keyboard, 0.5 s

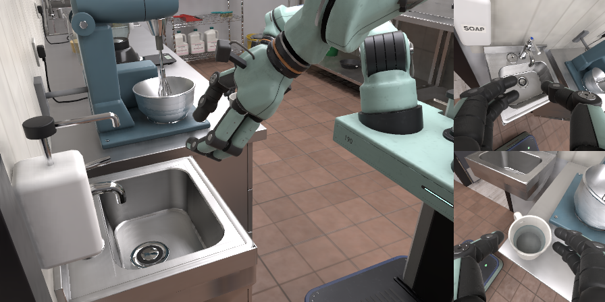R 43 452 1174, -44 71 -56, -79 0 62, 93, tips 0 -59 177, 15 56 179, -15 57 178. L -46 276 577, -66 69 30, -5 -44 90, 42, tips 0 33 176, 15 -31 178, -15 -31 178. Camera 653, -1 48 88, 100 3 0

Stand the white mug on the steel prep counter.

R> d22 r51 w29 z15 thumb 0 -3 0 index 0 4 0 middle 0 3 0
